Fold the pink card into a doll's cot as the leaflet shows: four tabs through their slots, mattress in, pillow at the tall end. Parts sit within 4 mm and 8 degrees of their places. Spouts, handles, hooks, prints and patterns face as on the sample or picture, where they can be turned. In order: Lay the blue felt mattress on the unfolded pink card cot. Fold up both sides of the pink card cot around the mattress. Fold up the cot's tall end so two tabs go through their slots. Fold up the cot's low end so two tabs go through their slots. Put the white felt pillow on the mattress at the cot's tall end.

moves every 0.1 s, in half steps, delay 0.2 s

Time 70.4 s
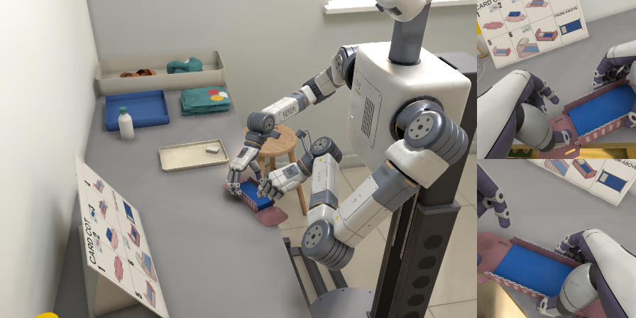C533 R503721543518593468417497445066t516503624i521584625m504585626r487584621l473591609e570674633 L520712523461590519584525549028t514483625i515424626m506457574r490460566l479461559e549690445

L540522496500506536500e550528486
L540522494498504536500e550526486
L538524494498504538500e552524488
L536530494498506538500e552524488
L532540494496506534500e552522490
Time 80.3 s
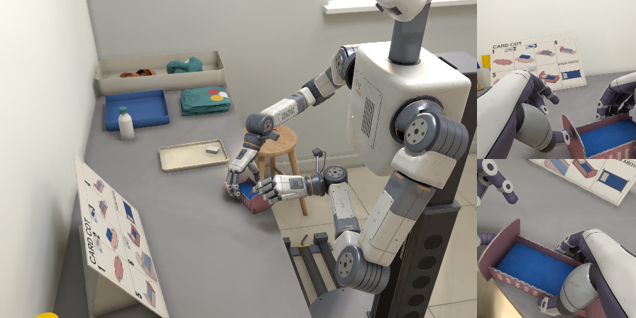C533 R502722542519593468417497445064t515505624i521584625m504584625r487583621l473589609e569676632 L513707519429565528569558543027t516482625i515424626m506457574r490460566l479461559e568698434

L506496490
L506498492
hold
hold
hold
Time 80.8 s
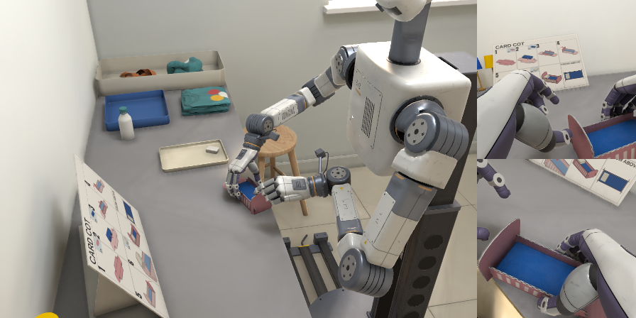C533 R502722542518593468417497445064t515505624i521584625m504584625r487583621l473589609e569676632 L515707517429565528569558543027t515482625i515424626m506457574r490460566l479461559e569698432

Rt500502500i500499500 L498490500500498492500t500512500i500489500
Rt499500500i499500500 L496476502502496484500t500520500i500481500
Rt500498500i500502500m500502500r500502500l500502499 L496464504502496476500e486500522
R500498502t500496500i500505500m500505500r500505500l500504499 L492462510502496468500e480500536
R498486504t500490500i500512500m500511500r500513500l500509496 L484472526502496464500e478502556
R496472506t500493500i500510500l499510496 L478488542500496464500e478504572
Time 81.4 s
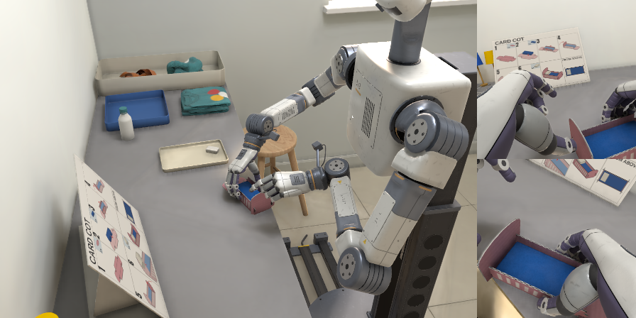C533 R502722542518593468417497445065t515504624i521584625m504585625r487583621l473589609e569676632 L514703517435571527574550545053t515499625i515407626m506457574r490460566l479461559e568698434

R488462522494504506500t500498500l499505498 L474502554500496466500e478502582
R482460540488508512500i500501500 L470510560502496464500e477496586
R474470558480512518500 L468514564502496464500e460482580
R470484564476516522500 L468518564502496466500e446468568
R468490568474518524500 L468524556502496470500e442462552
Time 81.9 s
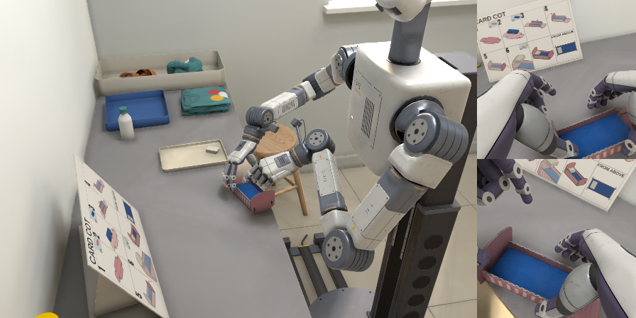C533 R500715546514592464415492447083t515497624i521596625m504595625r487596621l473597606e571670636 L510701528460588526584524548057t515503625i515405626m506457574r490460566l479461559e562699452

R468492566474516522500e536458524 L472530546500496476500e450462536
R466492564476516522500e558514494 L478528534500498484500e460468522
R468494564476518522500 L486524524500498490500e470474510
R472496560476518524500 L494514512e482484504
R476498554476518526500 L498504504502500498500e492494500
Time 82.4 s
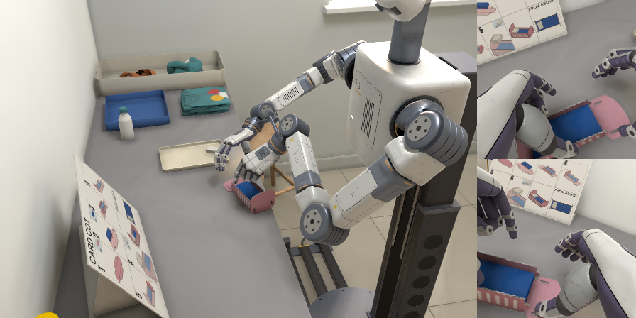C533 R491712562490582444413465464083t515497624i521596625m504595625r487596621l473597606e582660643 L503708542482595526586503551057t515503625i515405626m506457574r490460566l479461559e549690465

R480502542480514522500
R486502528484510516500
R492502514490506510500
hold
hold
